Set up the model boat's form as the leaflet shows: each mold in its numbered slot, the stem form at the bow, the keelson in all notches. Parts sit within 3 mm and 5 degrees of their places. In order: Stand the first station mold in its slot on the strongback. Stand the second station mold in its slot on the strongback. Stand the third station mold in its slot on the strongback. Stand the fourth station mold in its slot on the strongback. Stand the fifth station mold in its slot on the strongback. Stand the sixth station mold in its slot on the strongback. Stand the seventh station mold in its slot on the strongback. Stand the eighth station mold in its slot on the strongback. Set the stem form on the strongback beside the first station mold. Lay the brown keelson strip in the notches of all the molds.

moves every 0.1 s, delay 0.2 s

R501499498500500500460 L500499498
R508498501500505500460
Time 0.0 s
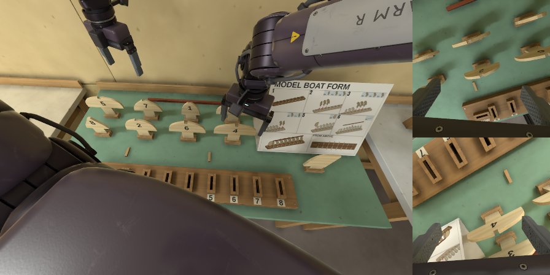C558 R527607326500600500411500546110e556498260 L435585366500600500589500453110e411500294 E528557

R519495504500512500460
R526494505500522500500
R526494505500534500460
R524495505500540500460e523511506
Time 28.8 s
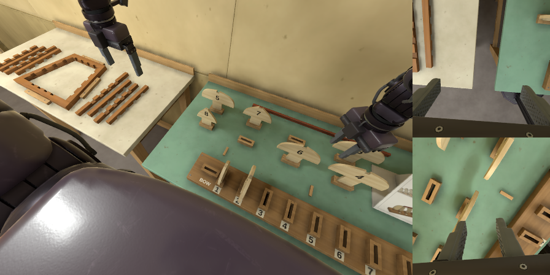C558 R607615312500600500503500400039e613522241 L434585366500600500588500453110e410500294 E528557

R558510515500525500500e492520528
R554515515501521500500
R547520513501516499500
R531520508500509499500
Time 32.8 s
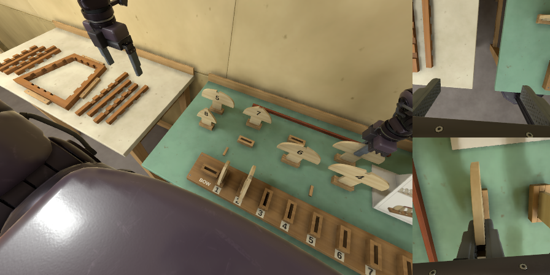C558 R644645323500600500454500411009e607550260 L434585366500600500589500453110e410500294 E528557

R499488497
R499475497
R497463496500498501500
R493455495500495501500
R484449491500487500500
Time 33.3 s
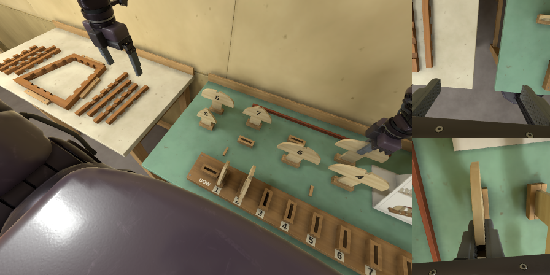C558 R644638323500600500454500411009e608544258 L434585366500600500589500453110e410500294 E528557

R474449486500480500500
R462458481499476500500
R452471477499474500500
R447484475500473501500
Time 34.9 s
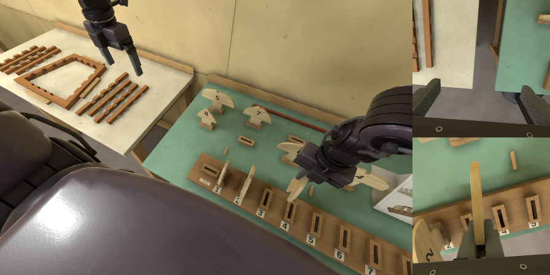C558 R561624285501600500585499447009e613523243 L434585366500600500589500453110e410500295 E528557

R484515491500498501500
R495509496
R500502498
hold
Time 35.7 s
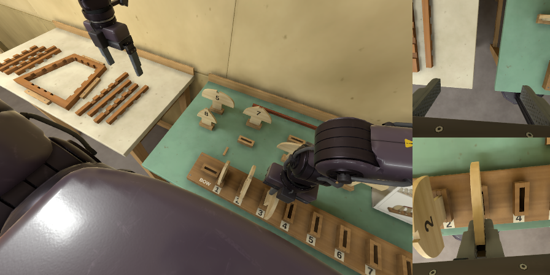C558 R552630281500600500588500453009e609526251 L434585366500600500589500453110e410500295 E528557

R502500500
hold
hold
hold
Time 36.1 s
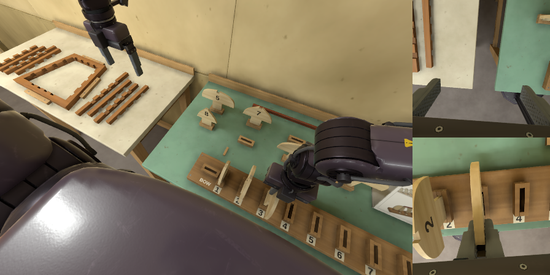C558 R552631281500600500588500453009e610527251 L435585366500600500589500453110e410500295 E528557

R501500498
R501503498501499500500
R501505498
R501505498
R501505499
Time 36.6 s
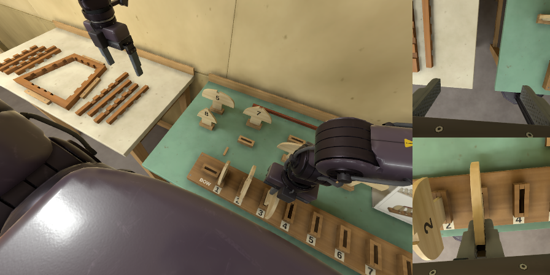C558 R552632281500600500589500454009e610527251 L435585366500600500589500453110e410500295 E528557

R501505499
R501505498e499500502
R500505498
R500505499
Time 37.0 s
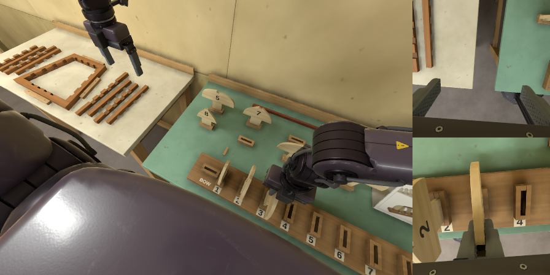C558 R552634281500600500589500454009e610528252 L435585366500600500589500453110e410500295 E528557

R501505499
R501505498
R500505498
R500504498
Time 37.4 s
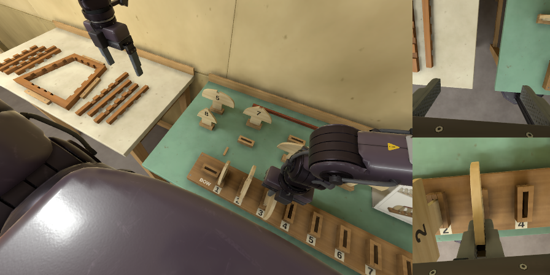C558 R552637281500600500589500454009e609530253 L435585366500600500589500453110e410500295 E528557

hold
hold
hold
R500501499500500500531
hold
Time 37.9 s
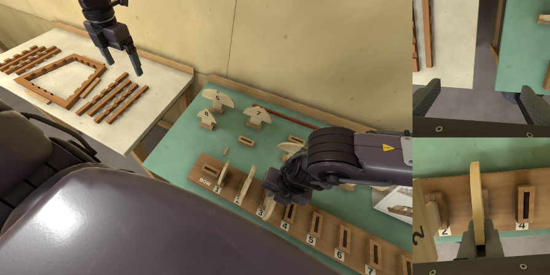C558 R552638281500600500589500454009e609530253 L435585366500600500589500453110e410500295 E528557

hold
hold
hold
hold
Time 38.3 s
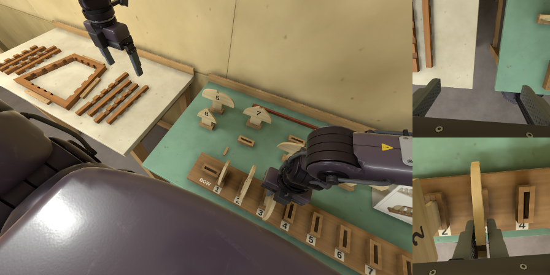C558 R552638281501600500589500454030e609530254 L435585366500600500589500453110e410500295 E528557

hold
R501499498
hold
hold
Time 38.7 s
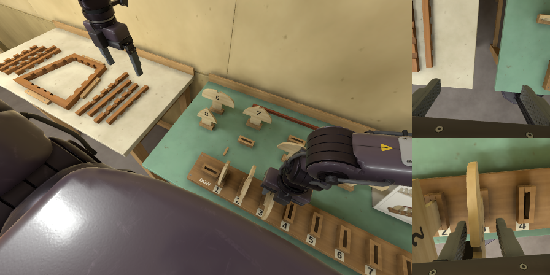C558 R552638281500600500589500454040e609530253 L435585366500600500589500453110e410500295 E528557

R500499499
hold
R500497499
R500487498
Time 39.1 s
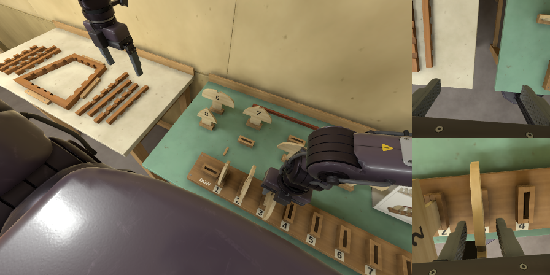C558 R552638281500600500589500454040e609530253 L435585366500600500589500453110e410500295 E528557

R502474498
R507462500500502501500
R515456502500506500500e507477472
R528467504500513500500e510485469
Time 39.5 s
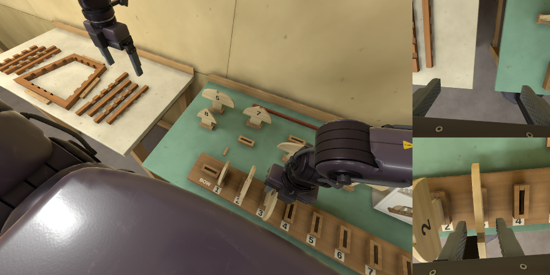C558 R554627281500600501588500452040e611525247 L435585366500600500589500453110e410500294 E528557

R538483506500520500500
R543494508500525500500
R542500508499525500500
R541503507499525500500
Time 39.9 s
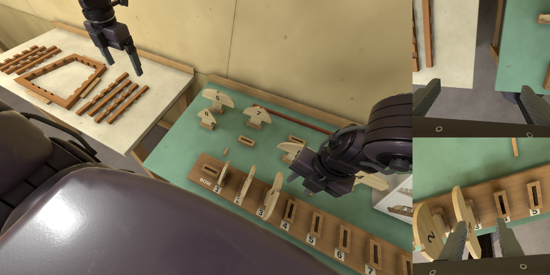C558 R571618285500600501567500426040e617522234 L435585366500600500589500453110e410500295 E528557

R540504507500525500500
R539504507501525500500
R539505507500525499500e505506492
R540506507500525499500e503505496
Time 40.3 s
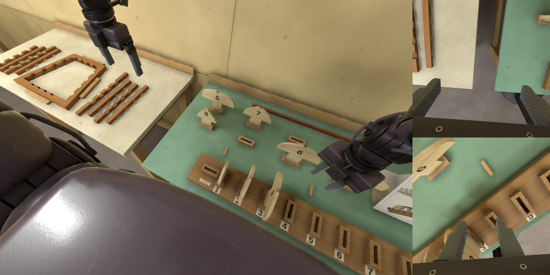C558 R586619288499600500539500408040e621527226 L434585366500600500588500453110e410500295 E528557

R540507507500525500500e503506496
R540507507500525500500
R539507507500525499500
R539507507501525499500
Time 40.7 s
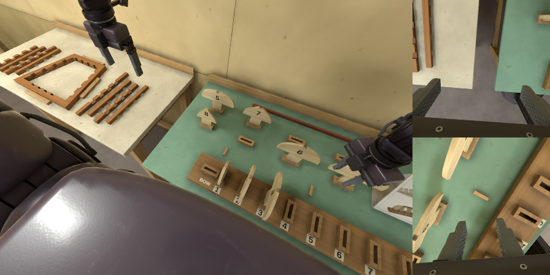C558 R606623293500600500496500400040e622530224 L434585366500600500589500453110e410500295 E528557

R539507507501524500500
R541506508500522500500
R541507508500519499500
R532505506500512499500
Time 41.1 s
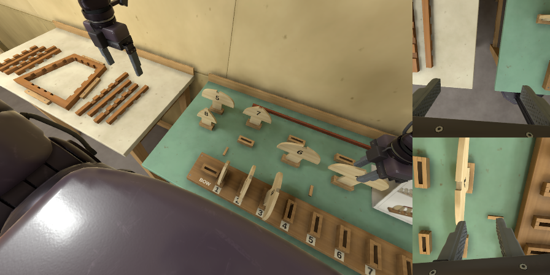C558 R622626297499600500464500407040e623533226 L434585366500600500589500453110e410500295 E528557

R521503504501505500500
R510501501
R503500499500500499500
hold
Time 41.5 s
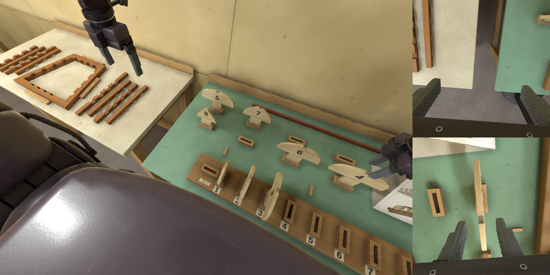C558 R632628299499600500453500411040e622535228 L434585366500600500589500453110e410500294 E528557

R499499499
hold
hold
R499510499501500500488e499501505
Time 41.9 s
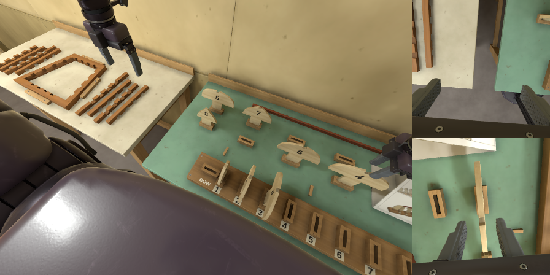C558 R633628299500600500453500411040e623535229 L434585366500600500589500453110e410500294 E528557

R497521499
R497529499
R499532499e502522508
R500527499e501520508
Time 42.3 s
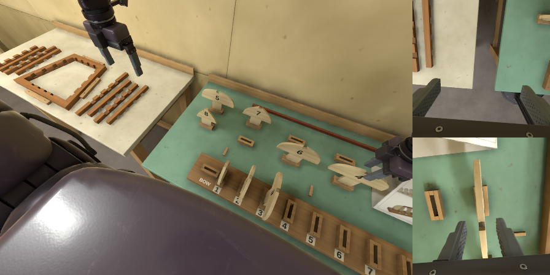C558 R632638299500600500454500411034e623538230 L434585366500600500589500453110e410500295 E528557

R500519498e500513506
R500509498
hold
hold
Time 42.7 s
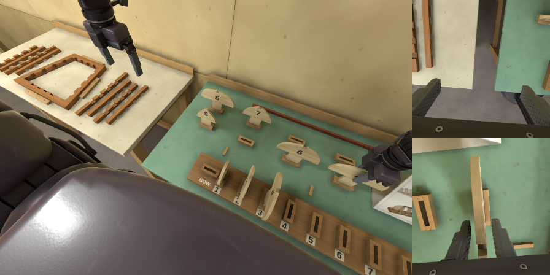C558 R632645299500600500453500411028e623543231 L434585366500600500589500453110e410500294 E528557

R499499499500500500472
hold
hold
hold
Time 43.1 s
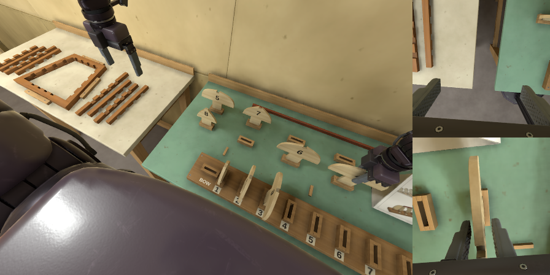C558 R632645299500600500453501411028e623543231 L434585366500600500589500453110e410500295 E528557

hold
hold
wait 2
R500488499
R498477498500499500500
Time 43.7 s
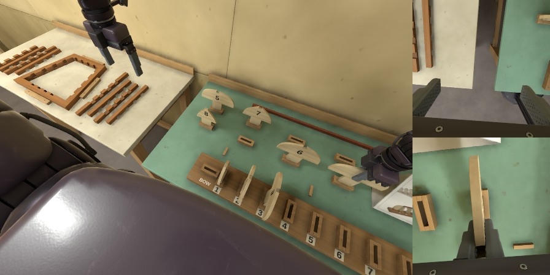C558 R632645299500600500453500411009e623543231 L434585366500600500589500453110e410500294 E528557

R488471494500494500500
R476472488500487500500
R470478486500481500500
R468486485499476501500
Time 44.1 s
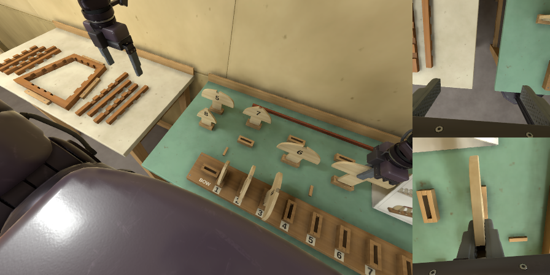C558 R626634296500600501463501407009e624539226 L434585366500600500589500453110e410500294 E528557

R467492485499473501500e499491495
R468494485500473500500
R467495485500473500500
R467495484500473500500
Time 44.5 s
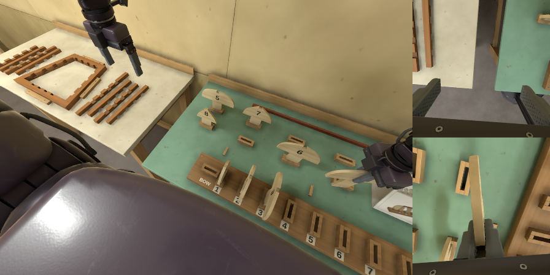C558 R614630291500600500497500400009e624535221 L434585366500600500589500453110e410500295 E528557

R467495484500473500500
R467496484499473501500
R467497484499474501500e498493503
R467498485500474500500
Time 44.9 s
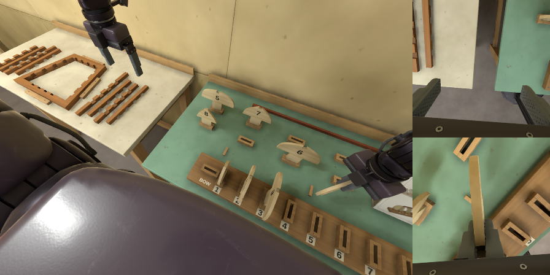C558 R597628284500600500543500410009e624534220 L434585366500600500589500453110e410500295 E528557

R467498485500473500500
R466498484500473500500
R464499483500475500500
R464502483500478501500
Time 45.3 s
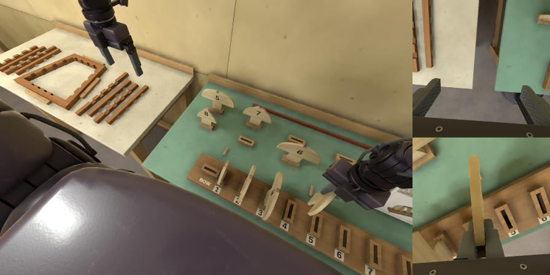C558 R582627277501600500576499435009e623531222 L434585366500600500589500453110e410500295 E528557

R473507487500486501500
R485510492500494500500
R494507496
hold
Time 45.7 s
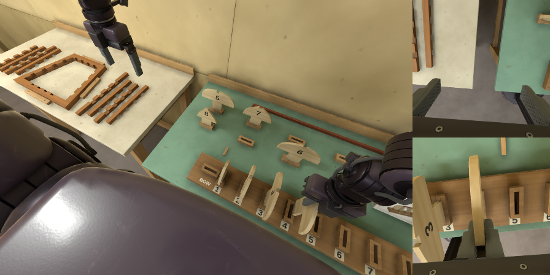C558 R571630272501600500589499454009e622531228 L434585366500600500589500453110e410500295 E528557

hold
hold
R500500498
R501502498e499498501
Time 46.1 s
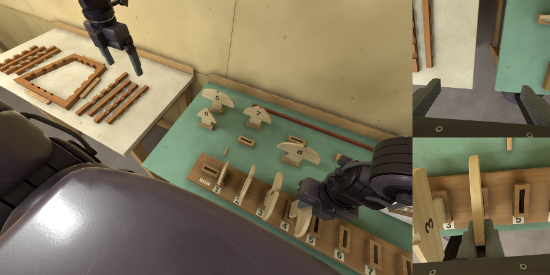C558 R570631271500600500589499454009e622532229 L434585366500600500589500453110e410500295 E528557

R501504498500500501500
R501505499
R501505499
R501505498
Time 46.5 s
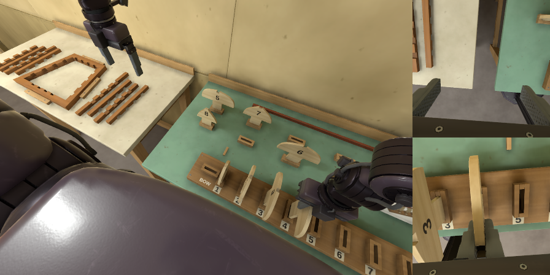C558 R571632271500600500589500454009e622532228 L434585366500600500589500453110e410500295 E528557

R500505498
R500505499
R500505499
R500505498
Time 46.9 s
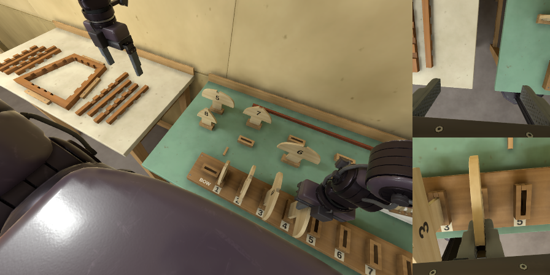C558 R571635271500600500589500454009e622533229 L434585366500600500589500453110e410500295 E528557

R500505498
R500505499
R500505499
hold
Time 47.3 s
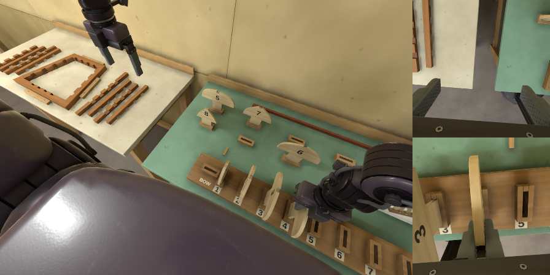C558 R571637271500600500589500454009e622535230 L434585366500600500589500453110e410500295 E528557

hold
hold
R501502499500501500531
hold
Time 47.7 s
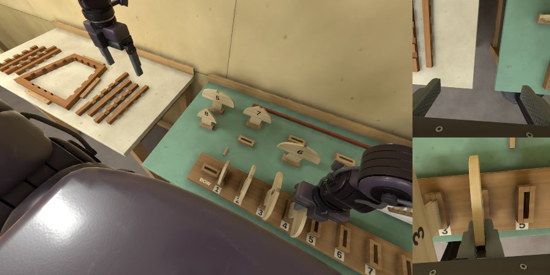C558 R571638271500600500589500454009e622535231 L435585366500600500589500453110e411500295 E528557

R501501498
hold
hold
R500500499
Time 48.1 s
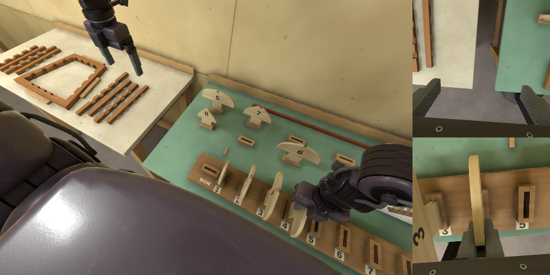C558 R571638271500600500588500453012e622535231 L435585366500600500589500453110e411500295 E528557

hold
hold
hold
hold
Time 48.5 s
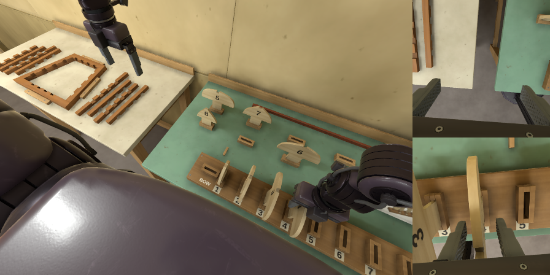C558 R571638271500600500588500453040e622535231 L434585366500600500589500453110e410500295 E528557

hold
hold
R500486498
R500471500
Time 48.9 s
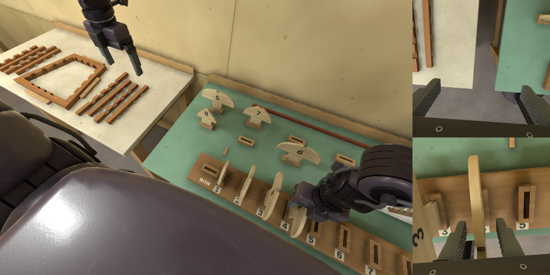C558 R571638271500600500588500453040e622535231 L434585366500600500589500453110e410500295 E528557

R501462511500503500500e495480496
R501461523500509500500e492478504
R501472532500517500500e490485515
R501487536500523500500e490494524
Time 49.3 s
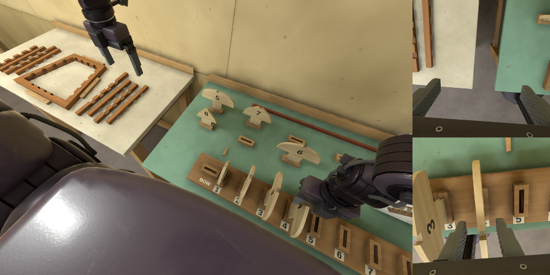C558 R571623277500600500585500447040e620527229 L434585366500600500589500453110e410500295 E528557

R501495537500526500500e490499527
R501498535500527501500e490501525
R501498534500527500500
R501498533501527500500
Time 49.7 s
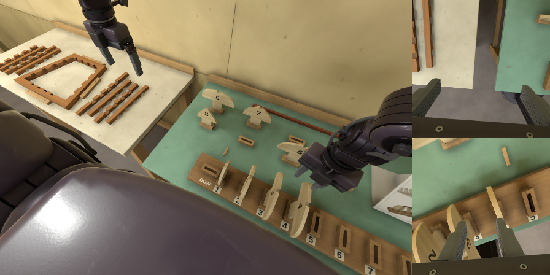C558 R571619291500600500563500422040e616526239 L435585366500600500589500453110e410500295 E528557

R501500533501527500500
R502500534500526500500e484499525
R502500534500526500500e480494525
R501500534501526499500e481499524
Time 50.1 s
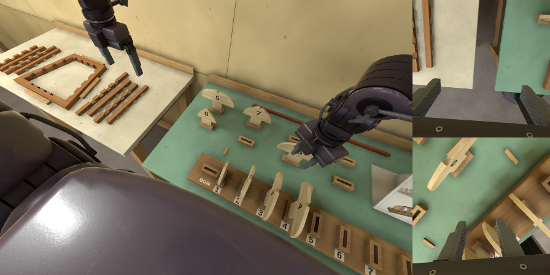C558 R571619307499600500526500403040e610526250 L434585366500600500589500453110e410500295 E528557

R501501534501527499500e482507524
R501501534501527500500e482510524
R502501533501526500500e480510524
R502502533501526500500e476508525
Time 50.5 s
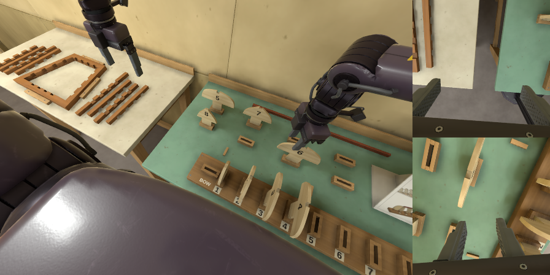C558 R572620323500600500484500401040e602528260 L434585366500600500589500453110e410500294 E528557

R501504533500527500500e471507525
R501504534500527500500e468511526
R502507537501525500500
R502511537501522500500
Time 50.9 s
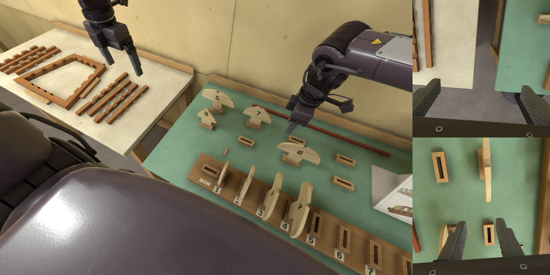C558 R572621339500600499445499416040e590531271 L434585366500600500589500453110e410500294 E528557

R501513527501515499500e461521522
R501512515501506499500e470515514
R501507505e485510507
R501502499501500500500e493505503
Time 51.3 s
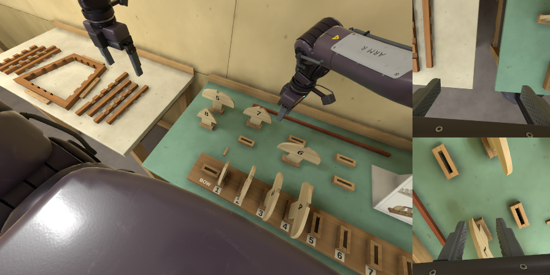C558 R572627353500600499424500435040e575540279 L435585366500600500589500453110e410500293 E528557

hold
hold
hold
hold
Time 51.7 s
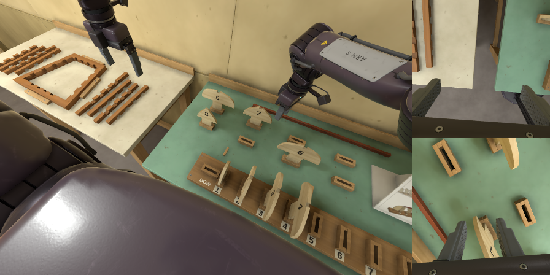C558 R572628354500600500424500435040e575540280 L435585366500600500589500453110e410500294 E528557

hold
R499499495
hold
hold
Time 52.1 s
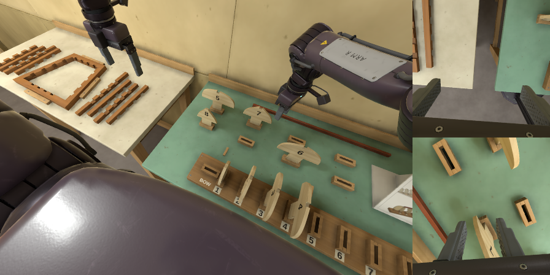C558 R572628354500600500424500435040e575540279 L435585366500600500589500453110e410500294 E528557

hold
R501500498
B501501504
B505502516
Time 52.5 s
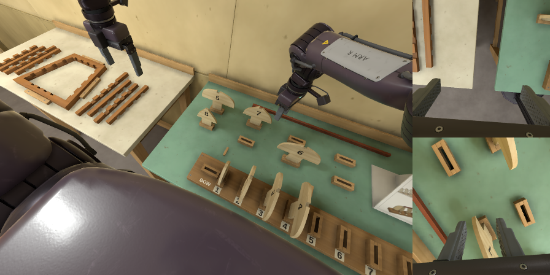C558 R572628354500600500424500435040e575540279 L435585366500600500589500453110e410500294 E528557

B510505531
B514507546
B517509557
B519511564
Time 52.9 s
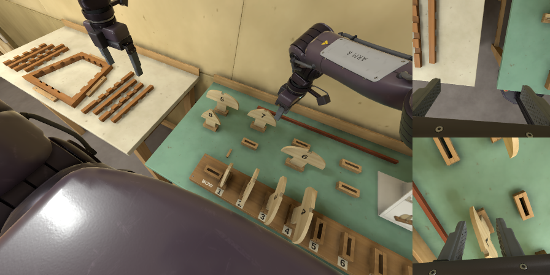C558 R572628355500600501424500435040e573540283 L434584366500600500588500453110e408500295 E528557

B520512566
B519511564
B517509558
B514507547
